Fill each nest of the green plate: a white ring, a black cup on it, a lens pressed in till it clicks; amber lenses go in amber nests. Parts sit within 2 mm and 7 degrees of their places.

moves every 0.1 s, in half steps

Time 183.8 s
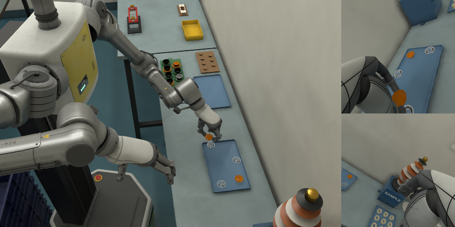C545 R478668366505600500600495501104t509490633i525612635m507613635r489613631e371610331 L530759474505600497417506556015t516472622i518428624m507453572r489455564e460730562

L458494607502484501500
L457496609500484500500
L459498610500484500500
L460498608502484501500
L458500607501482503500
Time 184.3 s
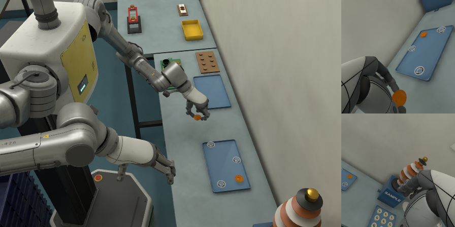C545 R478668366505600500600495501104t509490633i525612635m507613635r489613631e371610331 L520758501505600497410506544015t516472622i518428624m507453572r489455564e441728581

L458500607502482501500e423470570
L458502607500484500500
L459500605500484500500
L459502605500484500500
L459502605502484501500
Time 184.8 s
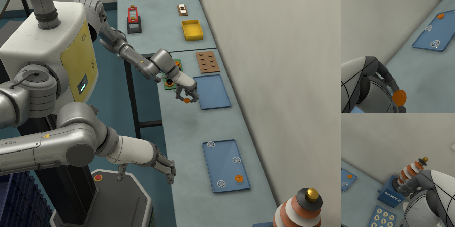C545 R478668367505600500600495501104t509490633i525612635m507613635r489613631e371610331 L510758529505600498405506530015t516472622i518428624m507453572r489455564e419718598

L458504607502484501500
L459502605502484501500
L459504605500486500500
L460506603501488498500
L461508602503488499500
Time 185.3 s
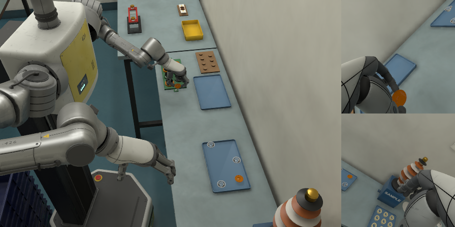C545 R478668367505600500600495501104t509490633i525612635m507613635r489613631e371610331 L499759556505600498402505518015t516472622i518428624m507453572r489455564e398704609

L462510595502488501500
L467512587500490500500
L470514577501494498500
L476520562503494499500
L481526549
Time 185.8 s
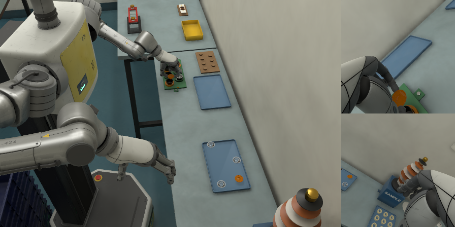C545 R478668367505600500600495501104t509490633i525612635m507613635r489613631e371610331 L491763577505600499401505510015t516472622i518428624m507453572r489455564e385692612

L488532526500498500500
L494532511
L499526502
L498518499
hold
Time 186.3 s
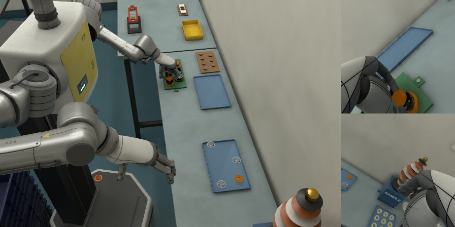C545 R478668367505600500600495501104t509490633i525612635m507613635r489613631e371610331 L490770581505600499401505509015t516472622i518428624m507453572r489455564e383695610

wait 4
L498500499
hold
hold
L500498500
hold
hold
hold
L502500501
hold
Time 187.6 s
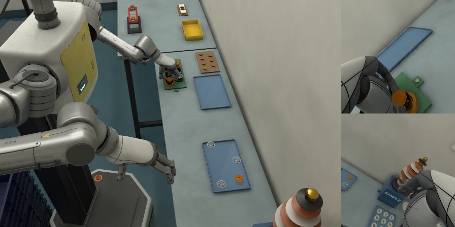C545 R478668367505600500600495501104t509490633i525612635m507613635r489613631e371610331 L490770581505600499401505509015t516472622i518428624m507453572r489455564e383695610

hold
hold
L497498501
L495498502
hold
hold
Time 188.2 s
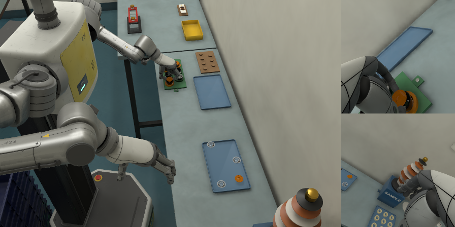C545 R478668367505600500600495501104t509490633i525612635m507613635r489613631e371610331 L490770581505600499401505509015t516472622i518428624m507453572r489455564e383695610

hold
Lt500498499i500502499
Lt500499500i500501500
Lt500501500i500499500
Lt500501500
Lt500501500i500499500
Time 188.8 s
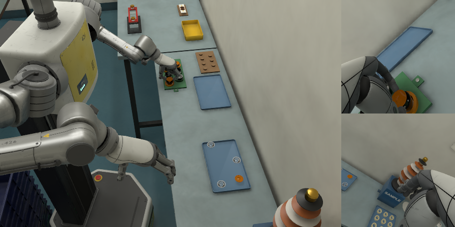C545 R478668367505600500600495501104t509490633i525612635m507613635r489613631e371610331 L490770581505600499401505509017t516474623i518426624m507453572r489455564e383695610

Lt500502500i500499500
Lt499505500i499495500
Li499494500m500500504r500501504
Lt499502500m500500506r500501505
Lm500500506r500501505
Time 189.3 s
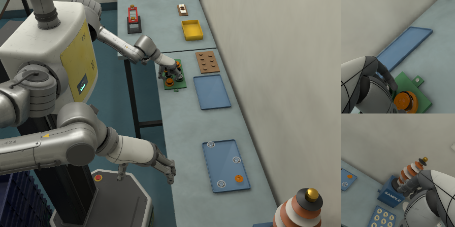C545 R478668367505600500600495501104t509490633i525612635m507613635r489613631e371610331 L490770581505600499401505509025t515478623i517421624m507453576r489456567e383695610

Li500500499r500501504
Lm499500502
L500494500
L500486500e502490508
L501476494m500500501e505484512
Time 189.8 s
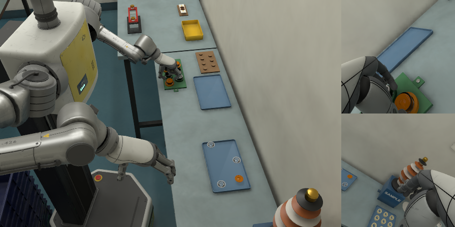C545 R478668367505600500600495501104t509490633i525612635m507613635r489613631e371610331 L490769581505600499401505509024t515478623i517421623m506453580r489457571e383694611

L504466484
L515464465500502500500
L524468443500506500500
L536476422500508500500
L541482408500508500500
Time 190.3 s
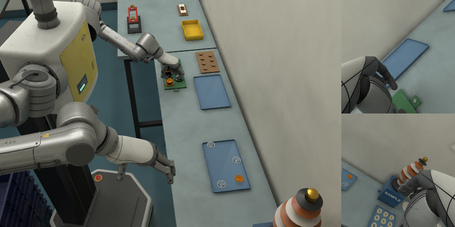C545 R478668367505600500600495501104t509490633i525612635m507613635r489613631e371610331 L495761569505600499401505512024t515478623i517421623m506453580r489457571e390697612

L544484401500510500500
L545488399500512500500
L545490399498512499500
L543492400498512499500
L543492400500514500500
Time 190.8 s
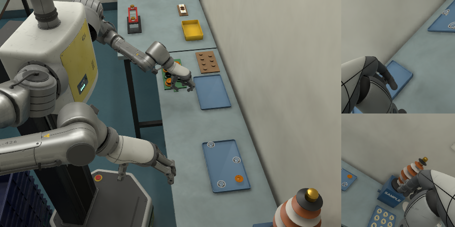C545 R478668367505600500600495501104t509490633i525612635m507613635r489613631e372610331 L507759543505600499403506522024t515478623i517421623m506453580r489457571e410712604

L544494401499514502500
L544496401497514501500
L545496399498514499500e589538448
L543496400498514499500
L543496400500516500500
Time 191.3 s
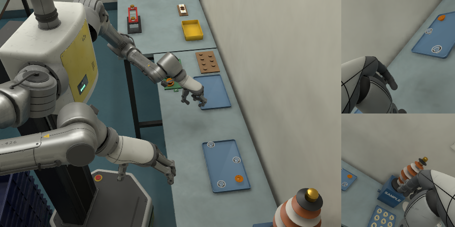C545 R478668367505600500600495501104t509490633i525612635m507613635r489613631e371610331 L519758517505600499406505534024t515478623i517421623m506453580r489457571e434723590

L543498400500516500500
L545498399498516499500
L544498401498514499500
L544498401498514499500
L544498401498514499500
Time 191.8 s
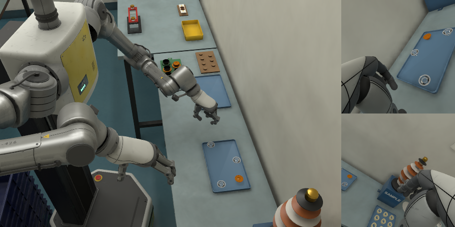C545 R478668366505600500600495501104t509490633i525612635m507613635r489613631e371610331 L531758490504600498411505546024t515478623i517421623m506453580r489457571e454728572

L544500401498514499500
L544502401498514499500
L543502400498514499500
L543502403498514499500e562484424
L543504403498512499500e558480422
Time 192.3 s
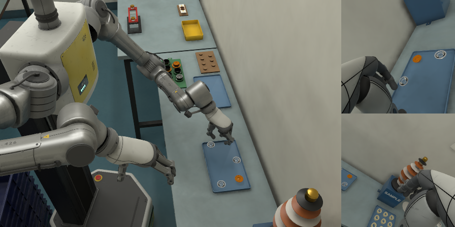C545 R478668366505600500600495501104t509490633i525612635m507613635r489613631e371610331 L542759464504600498418504557024t515478623i517421623m506453580r489457571e471726551

L545508404498510499500
L543510403498510499500
L542514406498510499500
L539516416498508499500
L533520431497506496500
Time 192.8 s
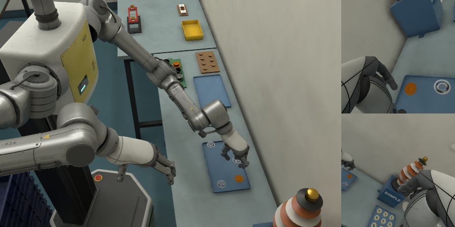C545 R478668366505600500600495501104t509490633i525612635m507613635r489613631e371610331 L554763439503600498424504565024t515478623i517421623m506453580r489457571e483720529

L523524449497504496500
L514528469
L507524488
L501516498498500499500
hold
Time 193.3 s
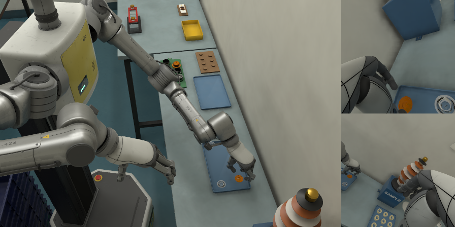C545 R478668366505600500600495501104t509490633i525612635m507613635r489613631e371610331 L558769430504600497425505566024t515478623i517421623m506453580r489457571e484718520

L498502504
hold
hold
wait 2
L498496504
hold
